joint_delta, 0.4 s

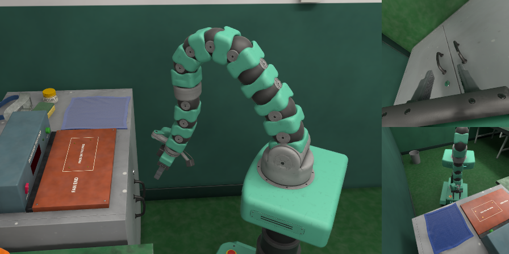R joints 1 14 0 36 -11 -10 2, 496 17 655, 39 8 -92, -14 99 3, 50. Torso joints 213. Camera -109 1040 1664, 35 -75 -56, -90 -43 2

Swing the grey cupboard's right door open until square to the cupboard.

R590565454501463383466500
